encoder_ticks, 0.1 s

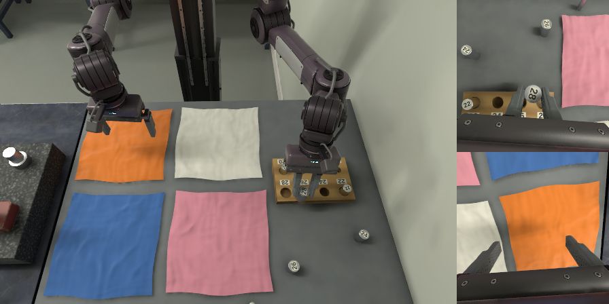R joints -17 -2 -12 122 -21 -107 32, 339 -122 1023, 0 0 -100, 0 -100 0, 110. L joints -7 0 25 107 -44 -72 21, 471 324 995, 43 0 -90, 0 -100 0, 27. Torso joints 945. Base. Camera 727 151 1626, -49 -2 -87, -5 100 1
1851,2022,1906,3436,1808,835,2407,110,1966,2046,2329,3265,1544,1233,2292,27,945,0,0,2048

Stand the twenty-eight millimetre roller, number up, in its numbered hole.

1852,2022,1906,3435,1808,835,2407,110,1907,2059,2280,3301,1588,1253,2306,14,945,0,0,2048
